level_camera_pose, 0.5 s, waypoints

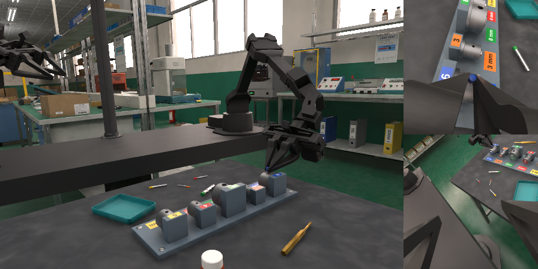R -356 -24 682, 82 57 11, 4 14 -99, 66. L 144 200 584, -63 65 -42, -56 0 83, 6. Camera 261, -1 20 98, 100 4 0
R411494421582557511504514401066 L536550396437565458444500583006

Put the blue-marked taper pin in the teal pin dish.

L536550396442565450434500575000
